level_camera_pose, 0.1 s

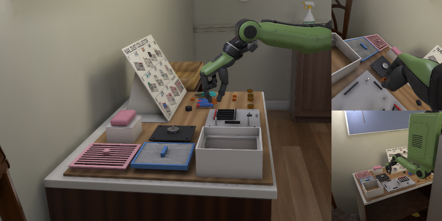R 130 323 1139, 0 100 0, -100 0 -3, 3, tips 16 33 124, 16 58 125, 6 45 63, -10 43 55. Base. Camera 1238, -2 30 95, 100 6 0
R532581535500600500400500497003t500500500i500500500m500500500r500500500 B500500500

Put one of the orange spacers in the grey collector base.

R533584539500600500400500501000t500510497i502490497m500500501
